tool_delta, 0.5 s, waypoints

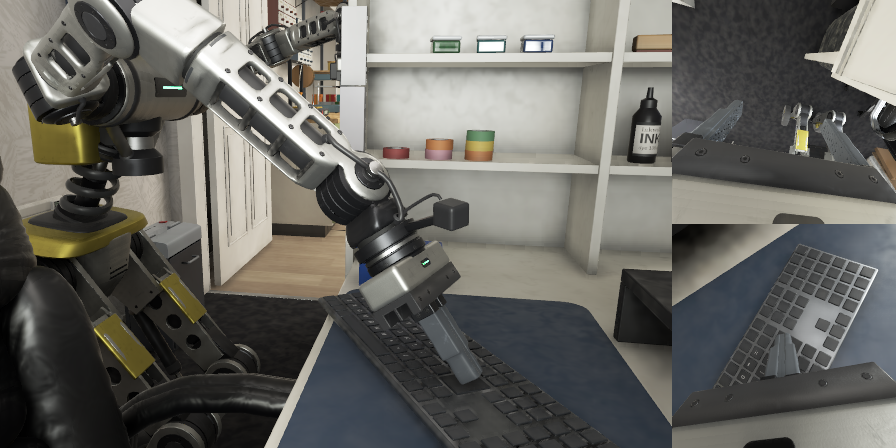R 128 258 482, 53 79 -32, -51 0 -86, 0. L 33 46 1258, 0 100 0, -17 0 -99, 110. Camera 286, 0 23 97, 100 -1 0

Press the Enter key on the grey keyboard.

R511501485500500500501 L501500500500500500500
